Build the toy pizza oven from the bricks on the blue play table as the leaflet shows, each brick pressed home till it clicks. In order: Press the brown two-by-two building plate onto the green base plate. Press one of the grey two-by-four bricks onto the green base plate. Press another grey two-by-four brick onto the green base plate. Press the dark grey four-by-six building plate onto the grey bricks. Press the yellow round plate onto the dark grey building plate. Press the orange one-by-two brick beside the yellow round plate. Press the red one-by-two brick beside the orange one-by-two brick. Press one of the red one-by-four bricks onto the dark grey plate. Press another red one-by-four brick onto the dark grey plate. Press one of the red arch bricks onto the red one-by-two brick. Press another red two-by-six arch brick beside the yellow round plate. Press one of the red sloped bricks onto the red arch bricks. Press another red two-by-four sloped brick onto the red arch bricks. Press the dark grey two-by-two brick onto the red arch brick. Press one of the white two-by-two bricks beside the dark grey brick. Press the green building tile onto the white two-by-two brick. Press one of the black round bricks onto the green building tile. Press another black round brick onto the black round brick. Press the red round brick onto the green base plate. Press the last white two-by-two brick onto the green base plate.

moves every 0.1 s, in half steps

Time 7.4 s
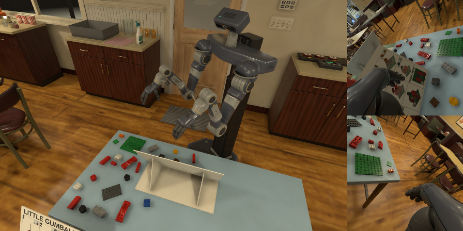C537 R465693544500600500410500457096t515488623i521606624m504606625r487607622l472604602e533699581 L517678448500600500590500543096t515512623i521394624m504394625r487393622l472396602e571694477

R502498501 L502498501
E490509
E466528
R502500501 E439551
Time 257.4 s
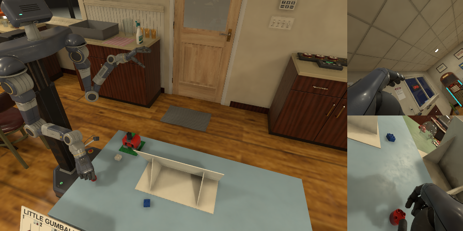C537 R393730413500600500556500417013t518527607i518567607m507544574r490540566l478540559e307690466 L458626570592537492463593503096t515512623i521394624m504394625r487393622l472396602e355690560

hold
hold
hold
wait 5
R498506501
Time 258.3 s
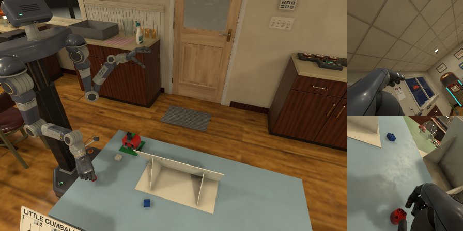C537 R393730413500600500556500417013t518527607i518567607m507544574r490540566l478540559e307690466 L458626570592537492463593503096t515512623i521394624m504394625r487393622l472396602e355690560

R498514501500502500500
R498516501
R500514500
hold
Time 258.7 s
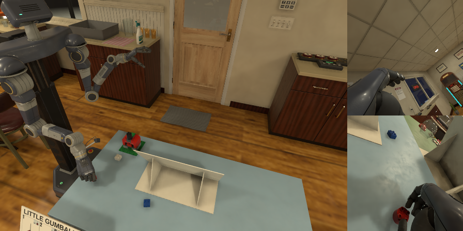C537 R393734414500600500555500417013t518527607i518567607m507544574r490540566l478540559e307690466 L458626570592537492463593503096t515512623i521394624m504394625r487393622l472396602e355690560

hold
hold
Rt500505500i500496501
R498500501
Ri500496501
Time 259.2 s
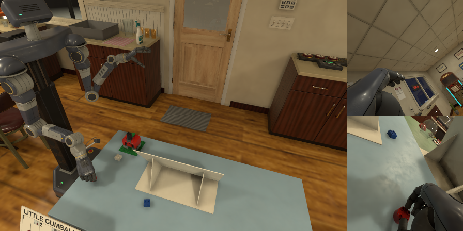C537 R394734414500600500555500417008t518531607i518564608m507544574r490540566l478540559e307690466 L458626570592537492463593503096t515512623i521394624m504394625r487393622l472396602e355690560

Rt500502500i501495500
Rt500499499i500498499
Rt500502497i501495497m500500498r500500498l501500499
Rt500506496i501493496m500500497r500500497l501500497
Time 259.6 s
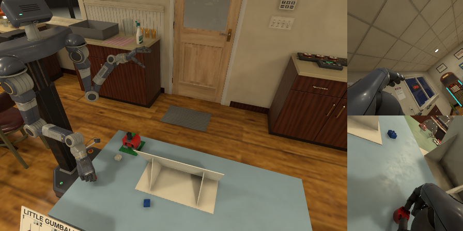C537 R394734414500600500555500417008t518530606i518562608m507544573r490540566l479540559e307690466 L458626570592537492463593503096t515512623i521394624m504394625r487393622l472396602e355690560

Rt501504498i501496498m500500497
Rt500502499i500498499m500500497r500500497
Rm500500497r500500497l500500498
Rm500500497l500500498
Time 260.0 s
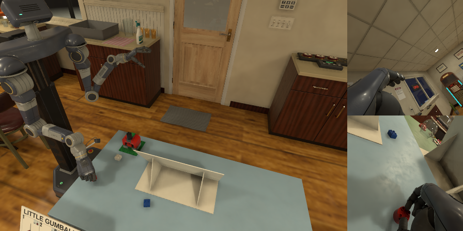C537 R394734414500600500555500417008t518531606i518562608m507544570r490540562l479540556e307690466 L458626570592537492463593503096t515512623i521394624m504394625r487393622l472396602e355690560

Rm500500497r500500497l500500498
hold
R497488499t500503499i501495499m500500498r500501498l500501498
R497470499
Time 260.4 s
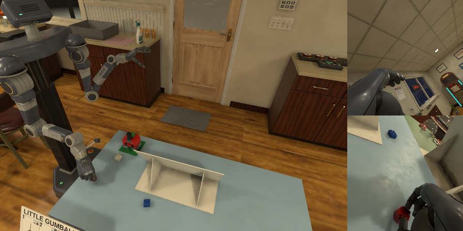C537 R393733414500600500555500417007t518531606i518563608m507544566r490540559l479540554e307690466 L458626570592537492463593503096t515512623i521394624m504394625r487393622l472396602e355690560

R497448499
R498430501r500502499
R500416500
R500410500t500504498
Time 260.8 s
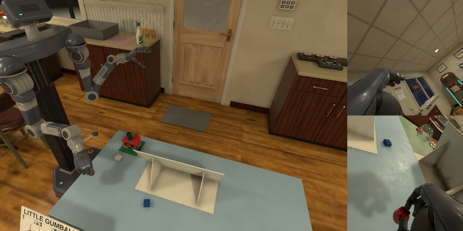C537 R393718414500600500555500417007t518531607i518562609m507544566r490542558l478541553e309690465 L458626570592537492463593503096t515512623i521394624m504394625r487393622l472396602e355690560

R498412501t500505498i501495497m500501499
R498416501t500506497i501494496m500501498r499501499l500501499
R498428501i501493496
R497444499t500507496m500500498r500501498l500501499
